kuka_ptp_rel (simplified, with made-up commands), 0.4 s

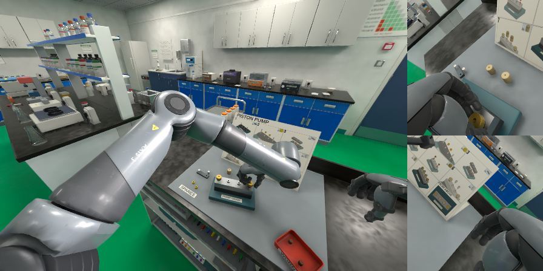R joints 52 103 -43 116 -95 59 -143, 515 -282 224, 0 0 -100, 100 0 0, 57, tips 17 10 124, 27 83 125, 6 84 125, -16 84 121. L joints 108 28 -106 92 96 -86 154, 572 8 110, -2 -12 -99, -28 -95 12, 28, tips 16 -24 124, 25 -69 124, 6 -69 125, -13 -41 65. Torso joints 606. Base. Camera 133 35 584, 78 34 -52, 40 -92 0

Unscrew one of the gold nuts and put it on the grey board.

R: PTP_REL {A1 -0.08, A2 0.08, A3 -0.04, A4 -0.12, A5 0.15, A6 -0.16, A7 -0.19}
L: PTP_REL {A1 1.62, A2 10.92, A3 -4.37, A4 15.45, A5 -20.80, A6 18.03, A7 -29.43}
L: GRIP(28.3)
L: SET_ring({ring_x 0.1, ring_y 0.2, ring_z 1.0})
